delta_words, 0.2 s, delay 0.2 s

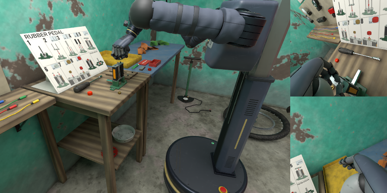R -6 101 1181, -74 57 -36, -48 -7 88, 96, tips 15 -12 123, 21 106 124, 4 106 125, -13 107 122, -28 104 102. L -122 256 866, -2 100 1, 80 1 60, 0, tips 18 -35 106, 19 -55 108, 7 -45 65, -10 -43 57, -22 -41 52. Base. Camera 1190, 1 48 88, 100 -3 0

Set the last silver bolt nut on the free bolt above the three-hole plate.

R right 0 L down 9 near 3 tipaway 4 tipleft 7 open 1t500496499i501504498m500500500r500501500l500500501 B500500500
